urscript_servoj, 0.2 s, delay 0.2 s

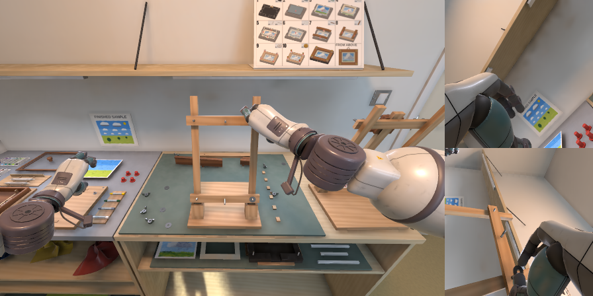R joints 96 60 -70 133 -9 -43 38, 727 -107 1243, 96 -1 -27, 18 76 62, 5, tips 25 39 133, 27 74 136, 9 55 84. L joints 122 84 -120 127 -24 -60 94, 707 474 1051, 72 37 -59, -65 8 -75, 50, tips 21 -23 153, 34 -93 155, 9 -93 154. Torso joints 459. Base. Head 0 30. Camera 217 0 1442, 87 0 -50, 0 -100 0
servoj([1.6725, 1.0489, -1.2200, 2.3275, -0.1505, -0.7562, 0.6716]) # right
rq_move(243) # right
set_thumb([0.025, 0.039, 0.133]) # right
set_index([0.027, 0.074, 0.136]) # right
set_middle([0.009, 0.055, 0.084]) # right
servoj([2.1352, 1.4731, -2.1024, 2.2086, -0.4231, -1.0559, 1.6460]) # left
rq_move(148) # left
set_thumb([0.021, -0.023, 0.153]) # left
set_index([0.034, -0.093, 0.155]) # left
set_middle([0.009, -0.093, 0.154]) # left
set_torso([0.459])
set_base([0.000, 0.000, 0.0000])
set_head([0.0010, 0.5248])

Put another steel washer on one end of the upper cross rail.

servoj([1.6588, 1.0410, -1.2121, 2.2991, -0.1729, -0.7314, 0.6770]) # right
rq_move(255) # right
set_thumb([0.025, 0.042, 0.132]) # right
set_index([0.028, 0.070, 0.134]) # right
servoj([2.1352, 1.4746, -2.1024, 2.2096, -0.4240, -1.0555, 1.6461]) # left
rq_move(147) # left
set_middle([0.009, -0.094, 0.154]) # left
set_base([0.000, 0.000, 0.0001])
